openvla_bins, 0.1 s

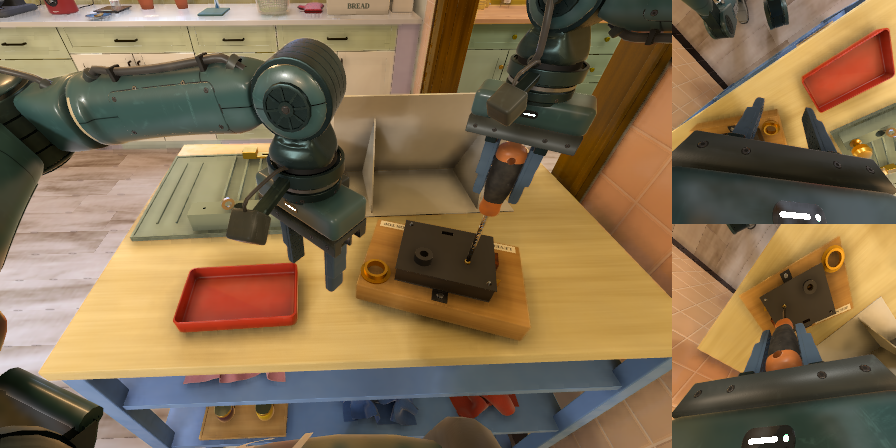R 209 -48 417, 1 74 67, -85 -35 39, 33. L -26 49 392, 0 73 68, -74 -46 49, 54. Base. Head 19 42. Camera 470, 0 -74 -67

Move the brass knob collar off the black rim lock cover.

128 128 128 127 97 100 0 128 128 128 128 128 128 126 128 128 128 128 128
